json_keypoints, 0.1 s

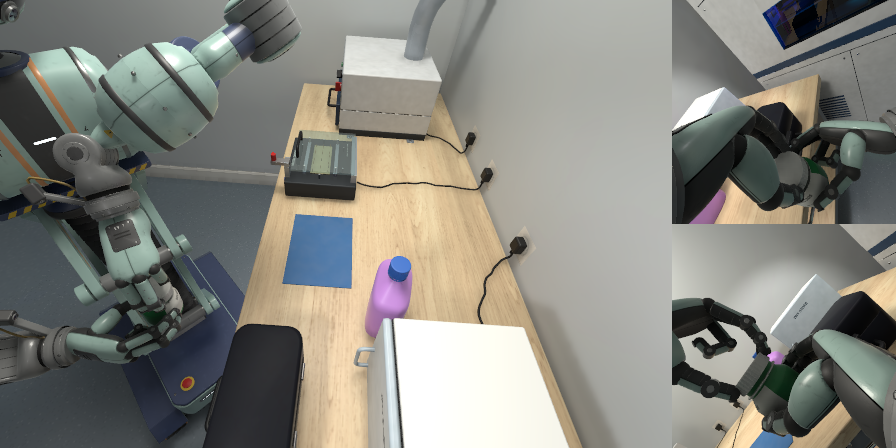R 428 15 183, -17 99 -4, 99 17 1, 53, tips 17 12 124, 24 80 125, 5 80 125, -10 43 56. L 428 15 239, -1 1 -100, -98 19 2, 43, tips 17 -17 124, 23 -74 125, 6 -76 125, -10 -44 56. Camera 804 54 697, -47 48 -74, 67 74 5
{"right": {"points": [448.3, -103.3, 187.8, 392.1, 8.7, 182.7, 464.2, 21.0, 183.8], "thumb": [17.3, 11.9, 124.4], "index": [23.6, 80.3, 125.5], "middle": [5.3, 79.7, 124.5], "ring": [-10.0, 42.9, 55.8]}, "left": {"points": [429.9, 14.3, 358.6, 397.3, 21.5, 239.1, 459.2, 9.4, 238.2], "thumb": [16.8, -16.7, 124.4], "index": [22.5, -73.8, 125.2], "middle": [5.7, -75.7, 125.3], "ring": [-10.0, -43.7, 55.8]}}

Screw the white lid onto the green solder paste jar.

{"right": {"points": [447.9, -103.8, 188.9, 398.8, 9.4, 184.2, 456.3, 19.4, 185.2], "thumb": [22.9, 59.6, 107.5], "index": [22.2, 55.3, 120.3], "middle": [5.4, 56.2, 116.9], "ring": [-10.0, 42.5, 56.1]}, "left": {"points": [431.3, 16.7, 358.0, 409.7, 30.4, 238.3, 450.2, 3.5, 237.7], "thumb": [18.8, -62.7, 106.3], "index": [20.6, -51.0, 118.4], "middle": [5.5, -52.1, 116.4]}}
